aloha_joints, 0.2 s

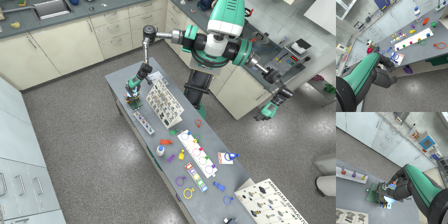R joints 99 81 -99 102 55 -75 74, 493 -485 225, 0 0 -100, 67 -74 0, 8, tips 15 30 124, 15 63 126, 6 44 74, -10 41 66, -21 39 59. L joints 30 72 -1 103 84 -83 -8, 468 401 321, 0 0 -100, -92 39 0, 18, tips 15 -31 124, 23 -64 125, 6 -63 125, -10 -40 66, -22 -39 59. Torso joints 341. Base. Camera 1100 -163 1214, -46 -3 -88, -27 96 10
[0.515, 1.251, -0.019, 1.791, 1.458, -1.445, -0.133, 0.19, 0.015, -0.031, 0.124, 0.023, -0.064, 0.125, 0.006, -0.063, 0.125, -0.010, -0.040, 0.066, -0.022, -0.039, 0.059, 1.733, 1.420, -1.728, 1.780, 0.968, -1.315, 1.286, 0.09, 0.015, 0.030, 0.124, 0.015, 0.063, 0.126, 0.006, 0.044, 0.074, -0.010, 0.041, 0.066, -0.021, 0.039, 0.059, 0.341, 0.000, 0.000, 0.000]

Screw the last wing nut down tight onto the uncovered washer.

[0.518, 1.251, -0.021, 1.791, 1.457, -1.445, -0.133, 0.19, 0.015, -0.030, 0.124, 0.024, -0.064, 0.125, 0.006, -0.063, 0.125, -0.010, -0.040, 0.066, -0.021, -0.039, 0.059, 1.710, 1.526, -1.696, 1.769, 1.149, -1.034, 0.756, 0.08, 0.015, 0.031, 0.124, 0.015, 0.063, 0.126, 0.006, 0.044, 0.074, -0.010, 0.041, 0.066, -0.021, 0.039, 0.059, 0.341, 0.000, 0.000, 0.000]
